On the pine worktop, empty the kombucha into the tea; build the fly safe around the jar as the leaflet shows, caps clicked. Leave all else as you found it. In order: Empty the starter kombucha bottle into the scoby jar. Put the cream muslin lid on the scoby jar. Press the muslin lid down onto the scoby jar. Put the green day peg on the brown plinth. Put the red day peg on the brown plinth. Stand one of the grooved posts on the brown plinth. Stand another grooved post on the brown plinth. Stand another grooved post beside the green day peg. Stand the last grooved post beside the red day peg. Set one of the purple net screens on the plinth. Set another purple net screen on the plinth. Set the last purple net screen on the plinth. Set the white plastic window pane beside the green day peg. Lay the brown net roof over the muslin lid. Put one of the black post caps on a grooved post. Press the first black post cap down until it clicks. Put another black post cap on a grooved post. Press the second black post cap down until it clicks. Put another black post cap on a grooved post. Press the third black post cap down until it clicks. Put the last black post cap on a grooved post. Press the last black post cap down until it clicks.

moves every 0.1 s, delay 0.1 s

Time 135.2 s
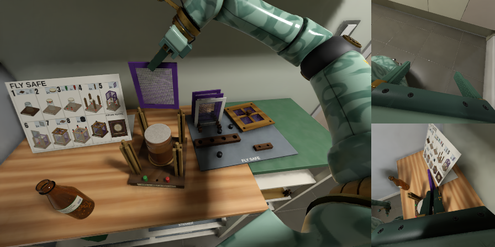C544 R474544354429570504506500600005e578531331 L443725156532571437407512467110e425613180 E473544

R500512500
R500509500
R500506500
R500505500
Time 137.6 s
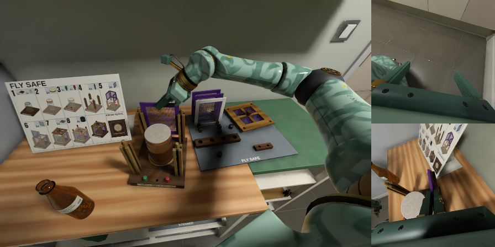C544 R474582354429570505506500600006e582549329 L443725156532571438407512467110e425613180 E473544

R500523499
R501515499
R501510499
hold
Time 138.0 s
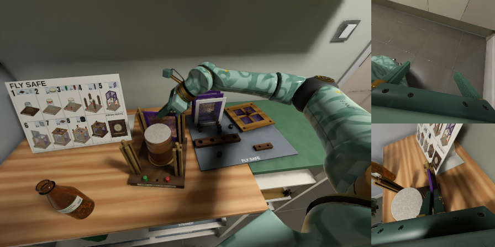C544 R475589354429570505506500600006e582552329 L443725156532571437407512467110e425613180 E473544

R500501500
hold
hold
R500500499500500500490
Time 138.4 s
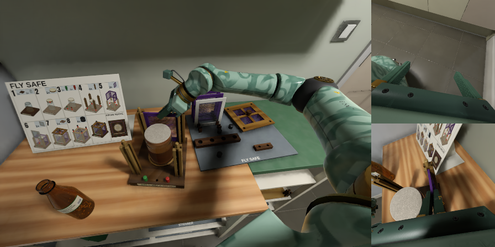C544 R475589355429570505506500600006e582552329 L443725156532571438407512467110e425614180 E473544

R500499499500500500514
hold
hold
hold
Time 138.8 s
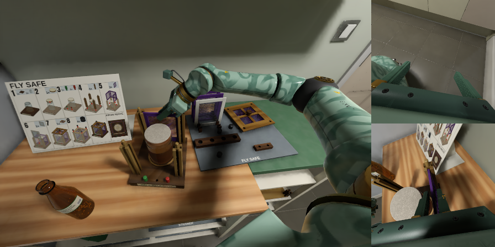C544 R475589354429570505506500600020e582552329 L443725156532571438407512467110e425614180 E473544

hold
hold
R501494500
R501488500
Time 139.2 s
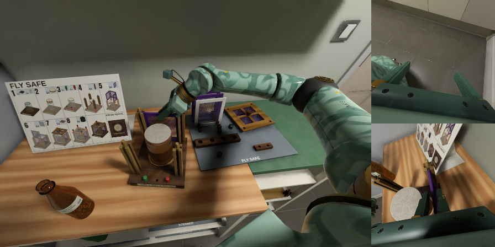C544 R475589354429570505506500600020e583552329 L443725156532571437407512467110e425613180 E473544

R501479500
R502473501500500499500
R510472506501499495500
R520476512501498492500
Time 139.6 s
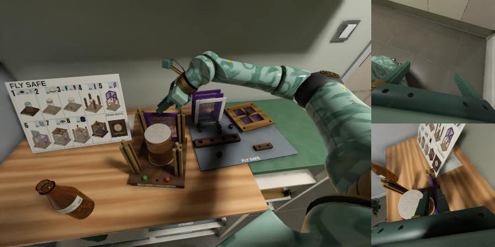C544 R476579355431572505506499600020e583547329 L443725156532571437407512467110e425613180 E473544

R531481520501497487500
R540488526502496483500
R544493530502495481500
R545498532501495481500e496475500
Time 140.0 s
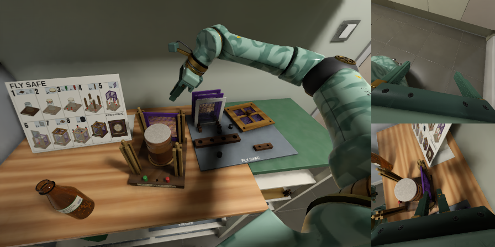C544 R492573365448585503500496600020e583538329 L443725156532571437407512467110e425614180 E473544

R545502533501495481500e491478502
R545505534501495480500
R544510534501495480500
R542513532501495481500
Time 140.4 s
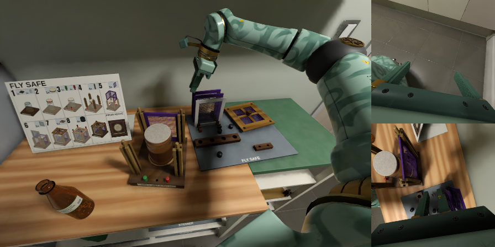C544 R511575379473596501491497600020e579530330 L443724156532571437407512467110e425613180 E473544

R538516528501495482500
R533517524500495484500
R525518519500496487500
R517518513500497491500
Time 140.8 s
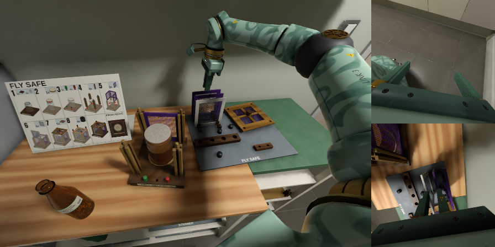C544 R524582389494600499484500599020e572529332 L443724156532571437407512467110e425613180 E473544

R510515507501499495500
R505510503501500497500
R502505501
hold
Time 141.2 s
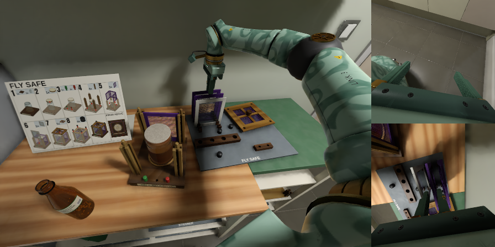C544 R527586391499600499483500599020e570530333 L443724156532571437407512467110e425613180 E473544

hold
hold
hold
R500503499
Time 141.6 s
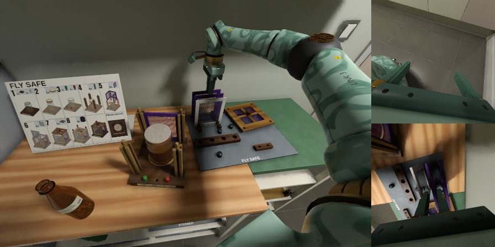C544 R527586391499600500483500599020e570530333 L443724156532571437407512467110e425613180 E473544

R499508499500499500500
R500515499
R500519500
R500516500
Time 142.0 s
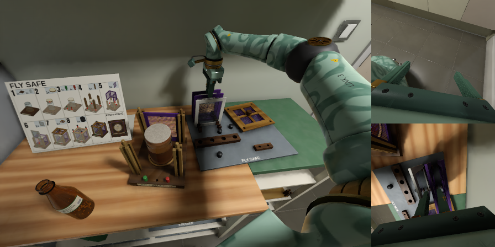C544 R527591391499600499483500598020e570532333 L443724156532571437407512467110e425613180 E473544

R500511500
hold
R500501499
hold
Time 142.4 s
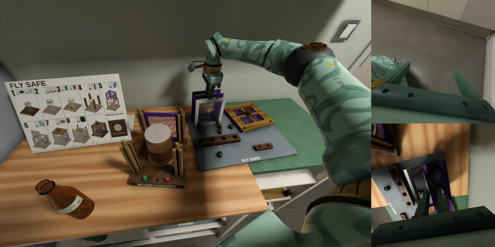C544 R527595391499600499483500598020e570535333 L443724156532571438407512467110e425613180 E473544

R500500500500500500480
hold
hold
hold
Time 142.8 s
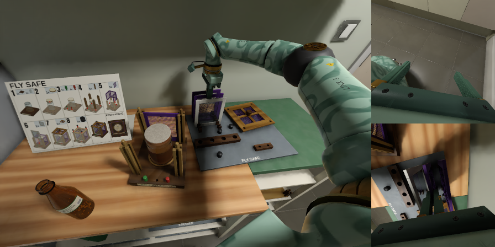C544 R527595391499600500483500598005e570535333 L443724156532571437407512467110e425613180 E473544

hold
hold
R500494499
R500488499
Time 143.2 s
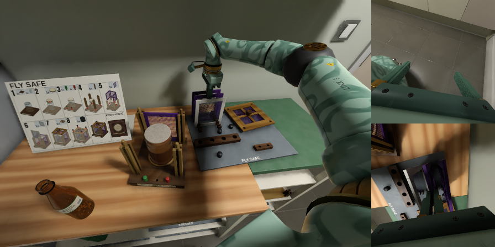C544 R526594391499600500483500598005e570534333 L443724156532571437407512467110e425613180 E473544

R500478499
R501472500
R505470501
R511472502
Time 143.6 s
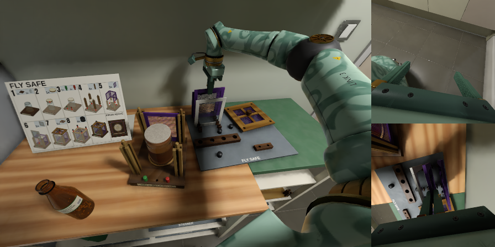C544 R527586391499600500483500598005e570531333 L443724156532571437407512467110e425613180 E473544

R525477504
R539481507500499500500
R549486508
R553490509500498500500
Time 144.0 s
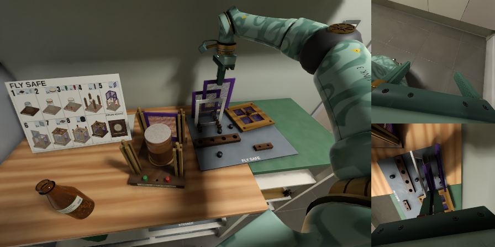C544 R542576393499600500482500598005e577525330 L443724156532571437407512467110e425613180 E473544

R553493506500497500500
R550494503500496500500
R541492494500494499500
R529489484499491499500
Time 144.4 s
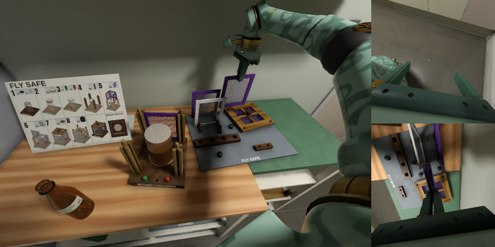C544 R562573394499600500476500597005e586525326 L443724156532571437407512467110e425613180 E473544

R515484472499487500500
R504481463499484500500
R493479456499482500500
R483479452499481500500
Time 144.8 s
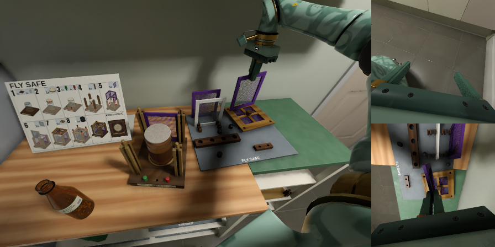C544 R566567382499600500458500591005e596523320 L443724156532571438407512467110e425613180 E473544

R477480451499481500500
R473480452499482501500
R469481455499483501500
R465481457499483500500
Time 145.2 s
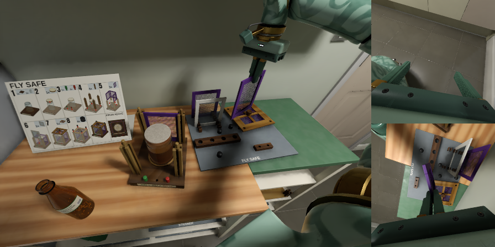C544 R554558360499600500433500574005e605521312 L443724156532571438407512467110e425613180 E473544

R461482461499483500500
R457483465499484500500
R453484469499484501500
R450486473499485501500
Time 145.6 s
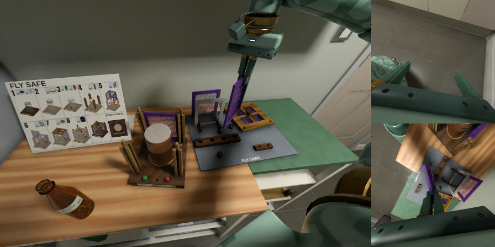C544 R537551346500600499417500556005e600515315 L443724156532571437407512467110e425613180 E473544

R448487478499486501500
R446488482499487500500
R447489486500489500500
R449491490500490501500
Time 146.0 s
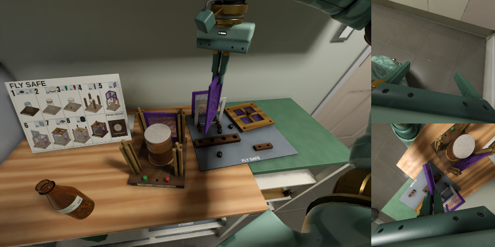C544 R516546338501600499408501540005e584508321 L443724156532571437407512467110e425613180 E473544

R454493493500491501500
R459495495500493501500
R462496497500494501500
R464496498500494501500
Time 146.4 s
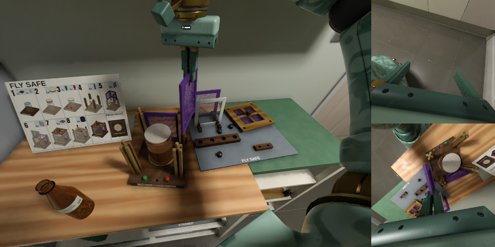C544 R498544336500600498404501529005e568504324 L443724156532571437407512467110e425613180 E473544

R465496498500495501500
R464496498500495500500
R462496499500494500500
R459496499500493501500
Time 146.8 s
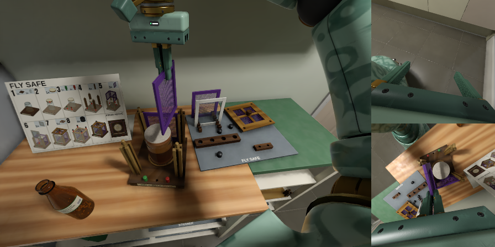C544 R483542336501600498402501521005e552502324 L443724156532571437407512467110e425613180 E473544

R455496498500493501500
R453496498501493500500
R457497498501493500500
R463498498501494501500
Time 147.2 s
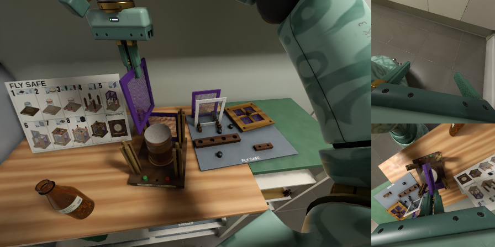C544 R464541335501600498401501511005e533501320 L443724156532571437407512467110e426613180 E473544

R474500499500496501500
R483502500500497501500
R491504500
R497505499
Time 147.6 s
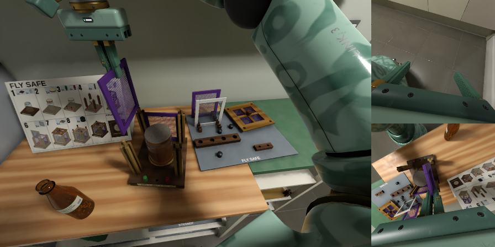C544 R456542335500600498400500506005e524502318 L443724156532571437407512467110e425613180 E473544

R500503499
R501501500
hold
hold
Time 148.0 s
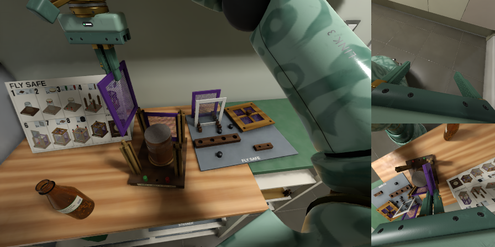C544 R456543335500600498400500506005e524503318 L443724156532571437407512467110e425613180 E473544

hold
hold
hold
R500505500501500500500
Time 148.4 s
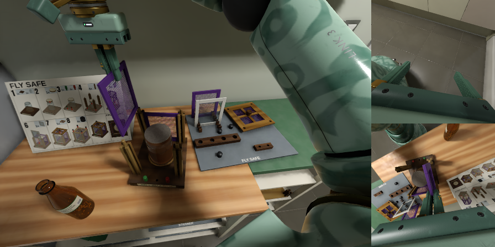C544 R456543335500600498400500506005e524503318 L443724156532571438407512467110e425613180 E473544

R500510500
R500513500501500500500
R500512500501499500500
R500507500
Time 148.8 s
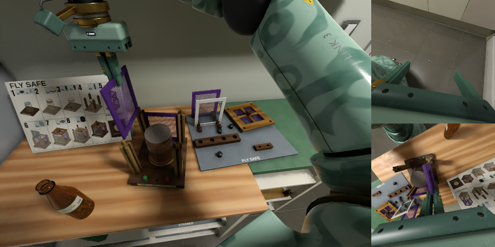C544 R455548335500600500400500506005e525505320 L443724156532571437407512467110e425613180 E473544

R500502500
hold
hold
R501502500
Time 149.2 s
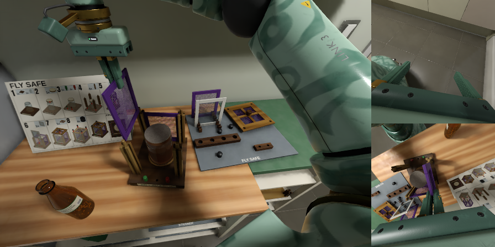C544 R455548335500600500400500505005e525505320 L443724156532571437407512467110e425613180 E473544

R501504500
R501505500
R501505500
R500505500
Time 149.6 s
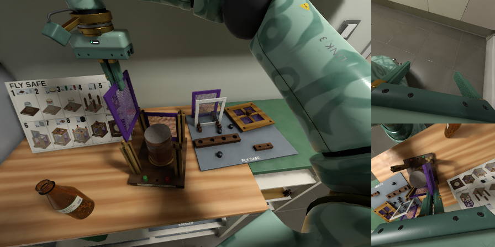C544 R456550336500600500400500506005e526506321 L443724156532571437407512467110e425613180 E473544

R500505500
hold
hold
hold
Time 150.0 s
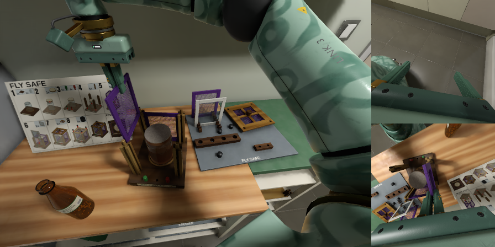C544 R455552336500600500400500505005e526507321 L443724156532571437407512467110e425613180 E473544

R501505499500500500508
R501512499
R500523500
R500531500
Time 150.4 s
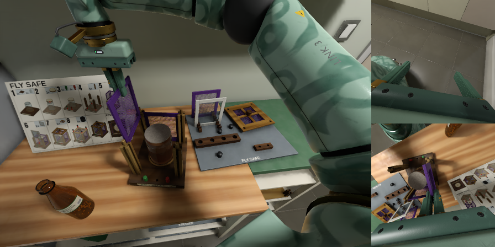C544 R455557336500600500400500506006e526510323 L443724156532571438407512467110e425613180 E473544

R501535500
R501535500
R501536499
R501536499
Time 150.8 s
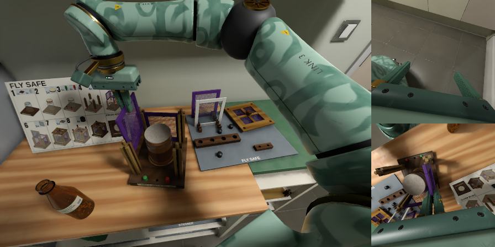C544 R456572336500600500400500506006e527518327 L443724156532571438407512467110e425613180 E473544

R501536499
R501535500
R501530500
R500523500
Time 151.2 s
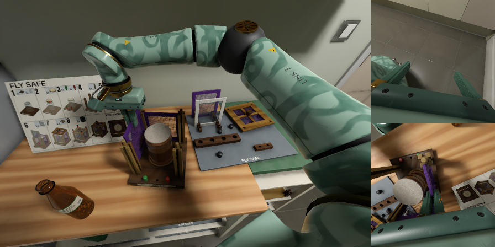C544 R456587336500600500400500506006e528526329 L443724156532571437407512467110e425613180 E473544

R500514500
R500509499
R501504499
hold
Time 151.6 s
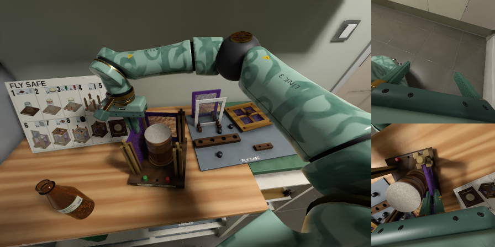C544 R456591336500600500400500506006e528529330 L443724156532571437407512467110e425613180 E473544

R501501500500500500508
hold
hold
hold
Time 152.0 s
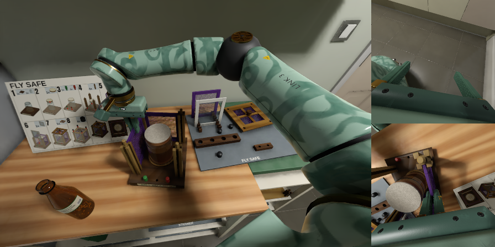C544 R456591336500600500400500506006e528529330 L443724156532571438407512467110e425613180 E473544

hold
R501500500500500500514
hold
hold
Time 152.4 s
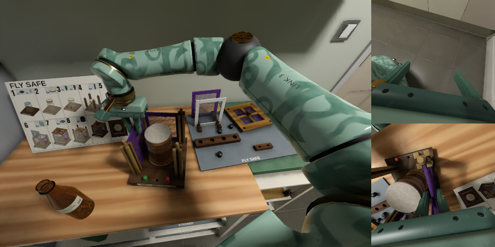C544 R456591336500600500400500506020e528529330 L443724156532571438407512467110e425613180 E473544

hold
hold
R500494500
R500488500
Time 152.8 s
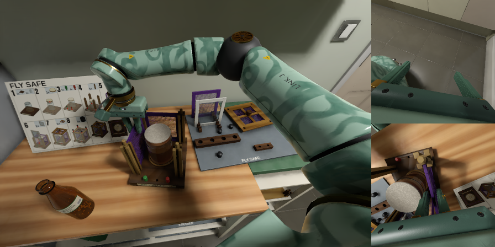C544 R456591336500600500400500506020e528529330 L443724156532571437407512467110e425613180 E473544

R500481500
R501477501500501500500
R506475506500504500500
R513476512500508500500
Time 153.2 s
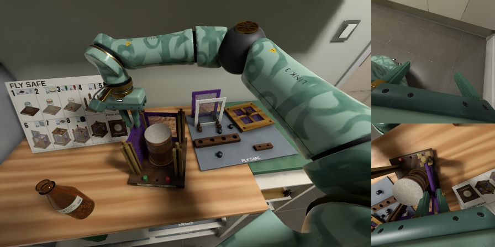C544 R457582337499600500400499508020e529523329 L443724156532571437407512467110e425613180 E473544

R521478519500513500500
R527481524500517500500
R530484528500518500500
R531487529500519499500
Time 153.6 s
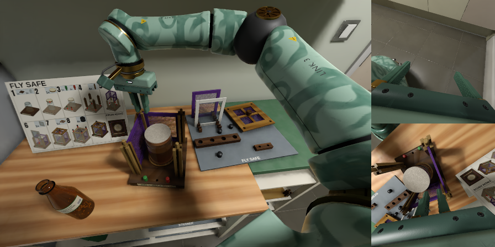C544 R467574347499600500405499530020e538519330 L443724156532571438407512467110e425613180 E473544

R533490531501519499500
R534493532501519500500
R536495533500518500500
R538497534500518500500
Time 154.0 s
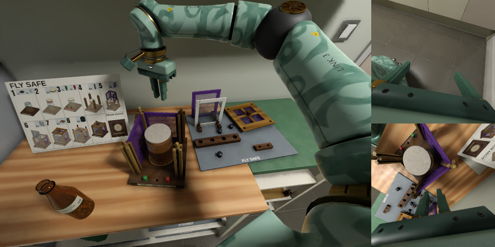C544 R482570360499600500416499555020e549518331 L443724156532571438407512467110e425613180 E473544

R538499534500519500500
R537501533500519500500
R537503533501519499500
R537505533501519499500
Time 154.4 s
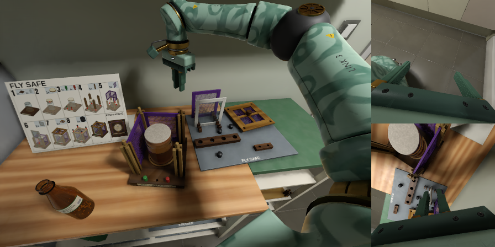C544 R498571374499600500435499576020e557519332 L443724156532571438407512467110e425613180 E473544

R535508532500518500500
R534511531500518500500
R534513531501519500500
R532515530501518499500
